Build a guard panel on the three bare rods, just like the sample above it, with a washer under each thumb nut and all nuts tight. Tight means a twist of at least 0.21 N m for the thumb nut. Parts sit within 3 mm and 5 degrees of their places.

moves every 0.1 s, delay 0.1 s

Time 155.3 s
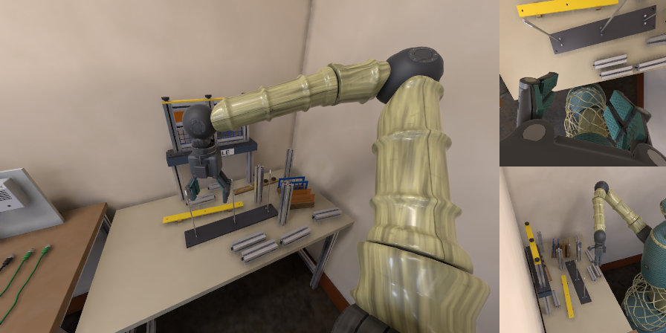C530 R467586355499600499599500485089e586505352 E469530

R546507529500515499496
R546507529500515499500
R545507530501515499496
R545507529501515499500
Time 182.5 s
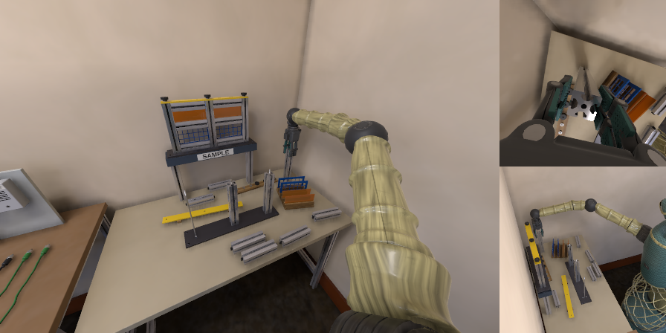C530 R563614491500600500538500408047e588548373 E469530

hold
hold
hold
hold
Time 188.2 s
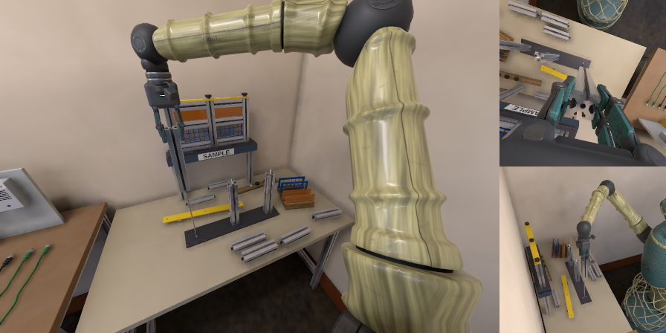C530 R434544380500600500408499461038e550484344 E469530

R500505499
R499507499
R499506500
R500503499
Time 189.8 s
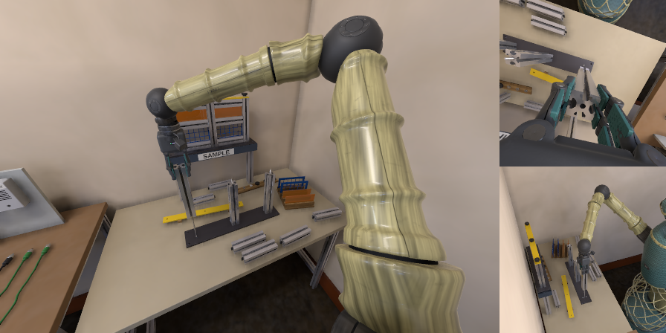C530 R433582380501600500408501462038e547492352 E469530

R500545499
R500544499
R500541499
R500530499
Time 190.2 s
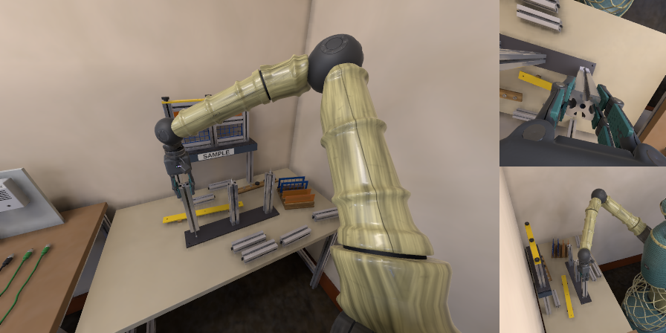C530 R433602379501600500408501462038e543498358 E469530

R500519499
R500512499
R500509499
R499504499
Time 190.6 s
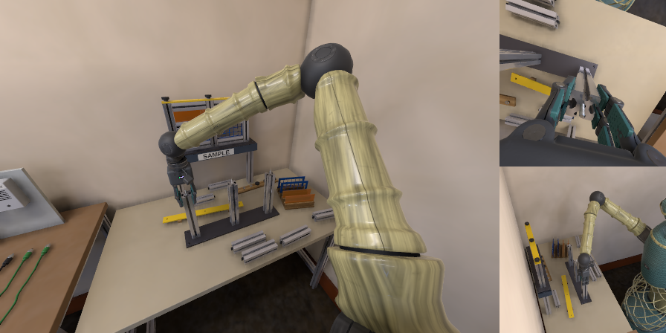C530 R433611379501600500408501462038e540501361 E469530

hold
hold
R499501499500500500520
hold
hold
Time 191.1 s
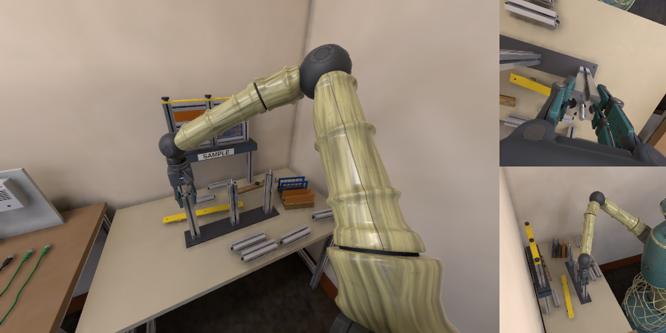C530 R433612379501600500408501462038e540502361 E469530

R500500500
R501494501
R501484500
R501473499
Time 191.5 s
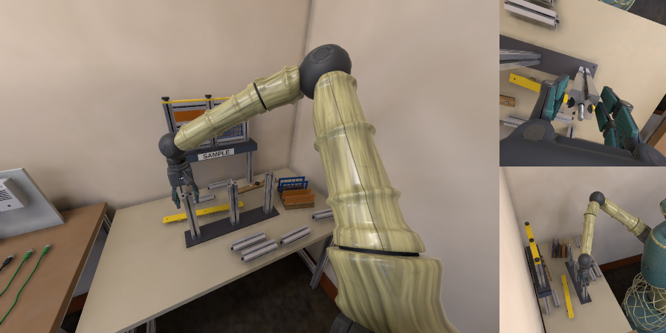C530 R433612379501600500408501462058e540501361 E469530

R500463499
R499463500
R500473500
R500485500
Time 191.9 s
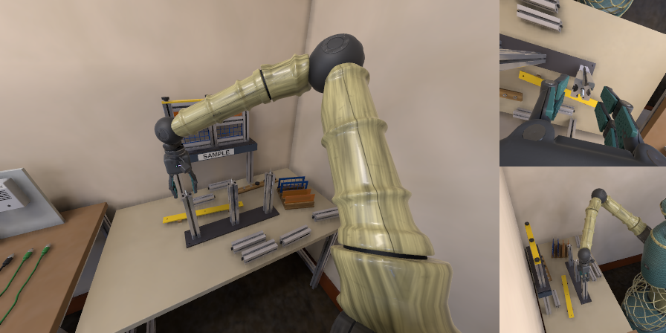C530 R433599379501600500408501462058e544497358 E469530

R499493500
hold
hold
hold
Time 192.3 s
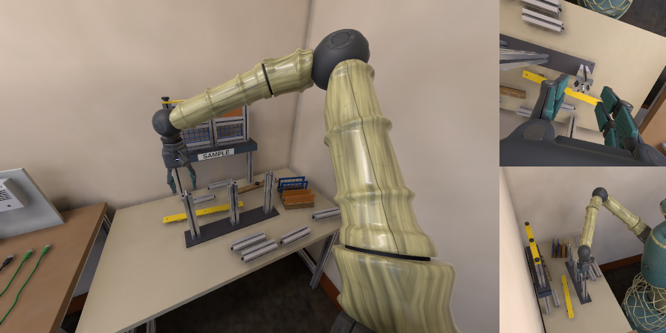C530 R433593380501600500408501462058e544496357 E469530

hold
hold
R500501499
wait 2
R500500500
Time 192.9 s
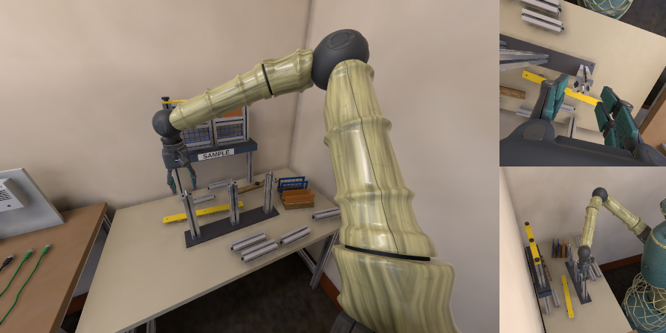C530 R433594379501600500408501462058e544496357 E469530

hold
Re499497498
Re493486488
Re486476478
Re483472473
Re481473471
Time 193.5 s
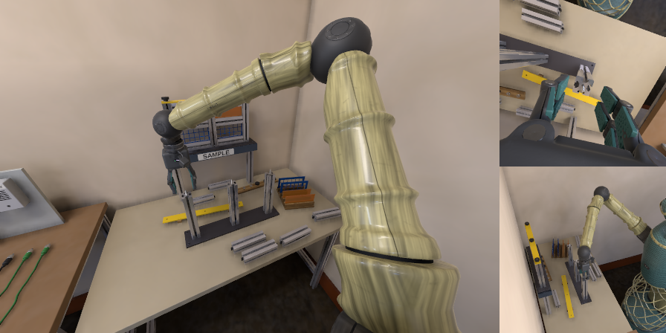C530 R434594379501600500408501462058e541491352 E469530

Re479475471
Re478476470
Re477478470
Re477480470
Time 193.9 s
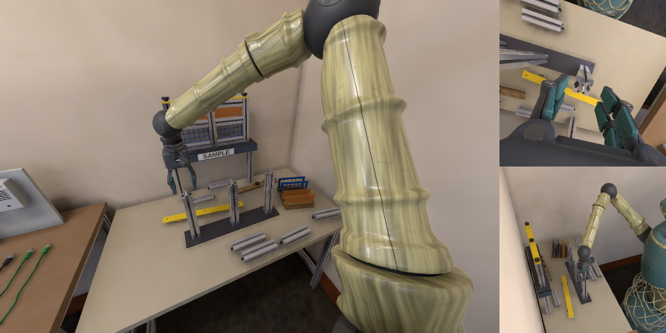C530 R434594380501600500408501462058e532480340 E469530

Re476482471
R500499499e475484471
Re475487471
Re475489473
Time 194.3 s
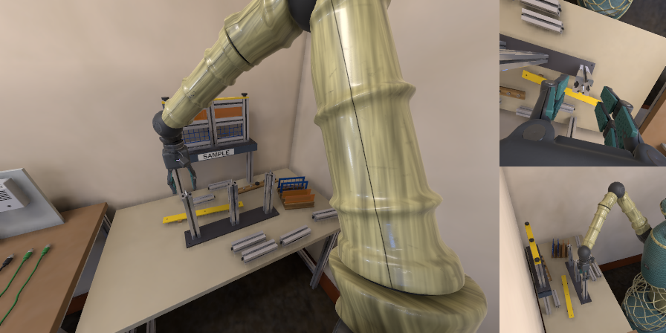C530 R434594379501600500408501462058e521472328 E469530

Re481492480
hold
hold
R495502507500496500500e504507513
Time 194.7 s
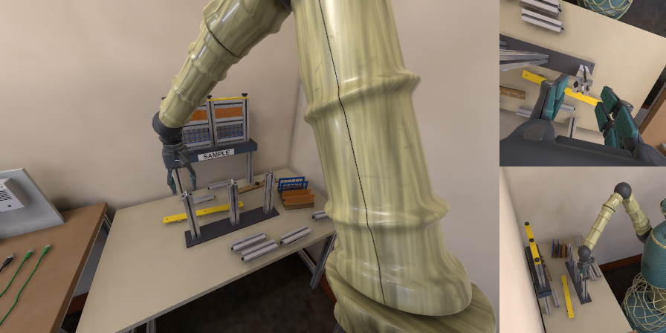C530 R434594380501600500408501462058e513469320 E469530

R489504513501491500504e508515528
R485508521501486500500e512523540
R485510526501483501500e515530548
R486513527501482501500e516534550
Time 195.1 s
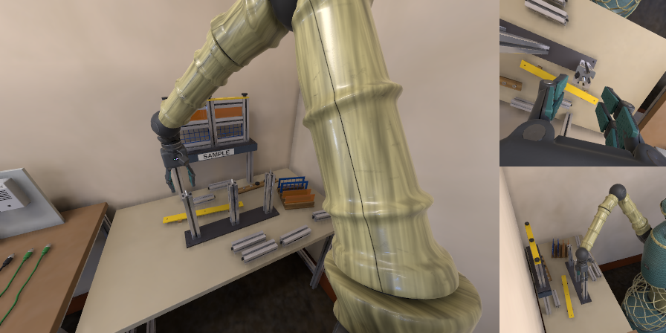C530 R430595385501600501413501450062e517475330 E469530

R488515527501481501500e510532542
R491517526502481501500e503527531
R493519524502481501500e499524524
R496521524502481500500
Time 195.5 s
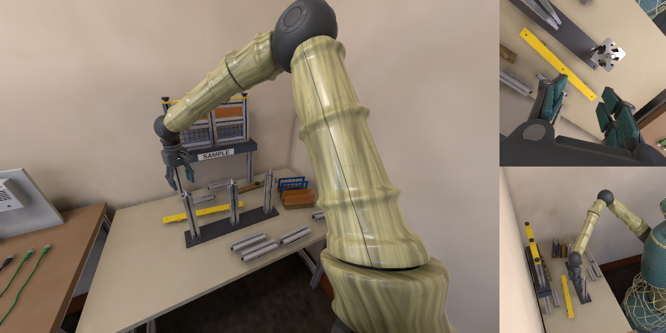C530 R425601395500600502428501430062e521488348 E469530

R498522524502481500500
R501525523501481500500
R503526523502481500500
R504527523502482501500
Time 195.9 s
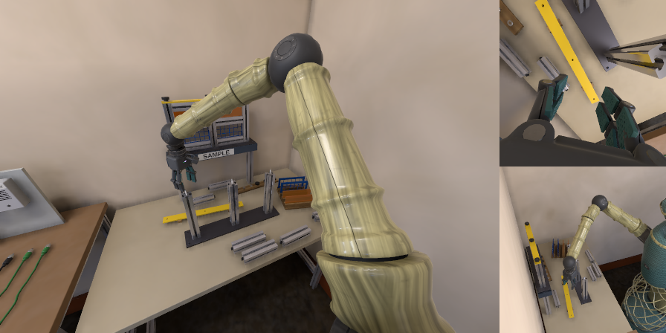C530 R424612407499600504455503411062e521499358 E469530

R504527522502481500500
R505528522502481500500e501523516
R504528523502481500504
R505527522502481500500
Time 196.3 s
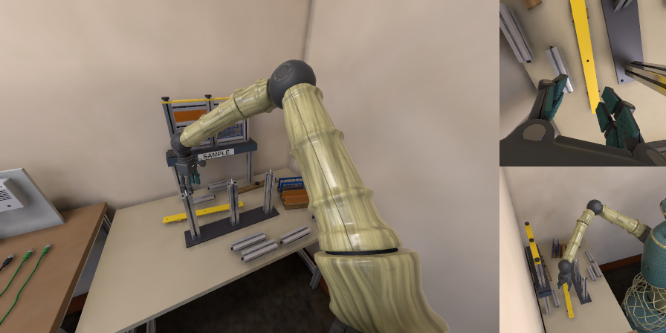C530 R426624417498600506482505402062e523510366 E469530

R506527523502481499500
R505527523502482499497
R504528522503482500500
R504527521503482500500
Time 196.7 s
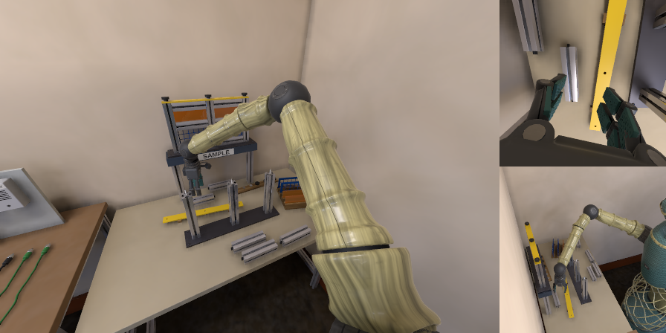C530 R429636427497600507511507401065e524521373 E469530

R505523520502483499500
R503518515501487499500
R502513510501492500500
R501506505501496500500
